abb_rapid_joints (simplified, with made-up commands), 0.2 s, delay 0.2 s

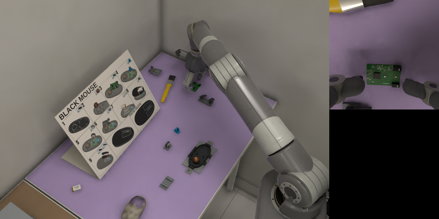R joints 35 61 -35 60 10 80 17, 499 -563 25, 0 0 -100, -30 -95 0, 49, tips 0 -38 159, 30 123 158, 0 35 161, -30 123 159. Torso joints 676. Base. Camera 285 685 1220, 19 -65 -74, -96 -28 0
MoveAbsJ [35.0,61.4,-35.5,59.8,10.3,80.2,17.0], v10, fine, tool0;
g_MoveTo 49.1;
Set_thumb [0.0,-37.6,158.9];
Set_index [30.3,123.5,158.0];
Set_middle [0.0,34.9,161.4];
Set_ring [-30.3,122.6,158.9];
Set_torso [675.9];
Set_base [0.0,0.0,0.0];

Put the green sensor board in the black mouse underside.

MoveAbsJ [35.3,61.8,-35.1,59.9,10.7,79.6,16.9], v10, fine, tool0;
g_MoveTo 49.6;
Set_thumb [0.0,-37.6,158.8];
Set_index [30.3,125.5,156.0];
Set_middle [0.0,35.7,160.6];
Set_ring [-30.3,125.6,155.9];
